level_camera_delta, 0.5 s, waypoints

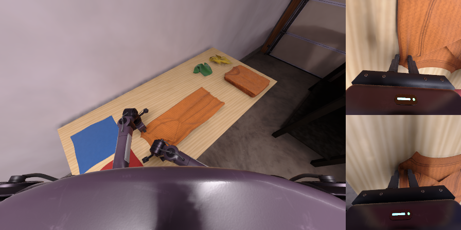R -70 761 179, 0 99 11, -64 -8 76, 24. L -211 760 348, 14 99 0, 64 -9 -76, 23. Base. Head 0 58. Camera 1577, 0 85 53, 100 0 0

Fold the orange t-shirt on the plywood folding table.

R497500505500500500484 L503500496500500500484 B500500500
